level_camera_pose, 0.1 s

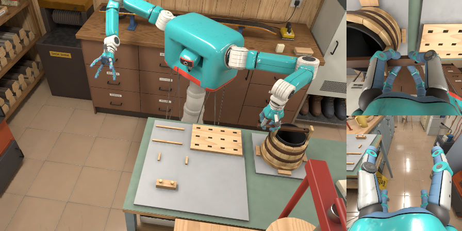R -334 882 1253, -10 35 -93, -68 66 32, 126, tips 0 -73 123, 73 0 123, 0 73 123, -73 0 123. L 467 867 873, 1 100 5, -80 4 -60, 26, tips 0 21 121, 19 0 121, 0 -19 120, -18 0 120. Base. Camera 1060, 3 69 73, 100 -5 0
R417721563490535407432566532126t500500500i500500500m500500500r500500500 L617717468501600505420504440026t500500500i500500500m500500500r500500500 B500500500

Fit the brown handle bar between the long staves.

Rt500501500 L618717468501600506420504440011t500484492i469495478m500532475r531495477
